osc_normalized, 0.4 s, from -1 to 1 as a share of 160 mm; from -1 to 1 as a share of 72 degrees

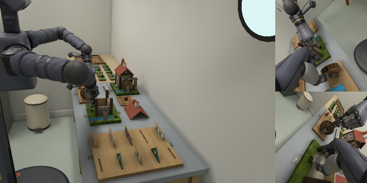R 415 -110 921, 24 -2 -97, 9 100 0, 11, tips 15 28 124, 15 65 126, 7 43 69, -10 41 61, -21 40 55. L 416 65 973, 0 0 -100, 9 100 0, 22, tips 16 -21 125, 15 -73 126, 6 -43 74, -10 -40 66, -21 -39 59. Base. Camera 163 -1264 1499, 39 84 -39, 92 -39 6

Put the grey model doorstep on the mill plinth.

[0.001, 0.000, -0.105, 0.000, 0.000, 0.000, 1.00, 0.000, 0.000, 0.000, 0.000, 0.000, 0.000, 0.000, 0.000, 0.000, 0.000, 0.000, 0.000, 0.000, 0.000, 0.000, 0.000, 0.000, 0.000, 0.000, 0.000, 0.000, 0.54, 0.000, 0.000, 0.000, 0.000, 0.000, 0.000, 0.000, 0.000, 0.000, 0.000, 0.000, 0.000, 0.000, 0.000, 0.000, 0.000, 0.000, 0.000]
